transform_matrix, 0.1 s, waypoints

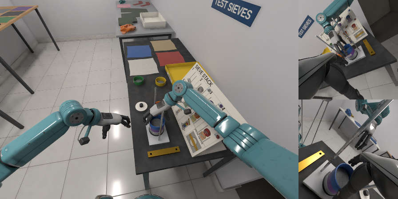R 478 -40 886, 1 0 -100, -18 98 0, 96, tips 15 -12 123, 22 106 124, 4 107 126. L 404 149 917, 0 0 -100, -51 86 0, 96, tips 15 12 123, 21 -106 124, 4 -106 125. Base. Head 0 48. Camera 120 0 1448, 67 0 -74, 0 -100 0
right matrix: -0.983 -0.181 0.006 0.478 -0.181 0.983 -0.001 -0.040 -0.005 -0.002 -1.000 0.886; gripper: 0.096; thumb: 0.015 -0.012 0.123; index: 0.022 0.106 0.124; middle: 0.004 0.107 0.126
left matrix: -0.863 -0.505 0.003 0.404 -0.505 0.863 0.003 0.149 -0.003 0.001 -1.000 0.917; gripper: 0.096; thumb: 0.015 0.012 0.123; index: 0.021 -0.106 0.124; middle: 0.004 -0.106 0.125
base: 0.000 0.000 0.000
head: 0.001 0.839

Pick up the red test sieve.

right matrix: -0.983 -0.182 -0.003 0.478 -0.182 0.983 -0.001 -0.040 0.003 -0.001 -1.000 0.890; thumb: 0.015 -0.013 0.123; index: 0.021 0.106 0.124; middle: 0.004 0.107 0.125
left matrix: -0.865 -0.501 0.000 0.404 -0.501 0.865 0.001 0.149 0.000 0.001 -1.000 0.918; gripper: 0.095; index: 0.021 -0.105 0.125
head: -0.006 0.838
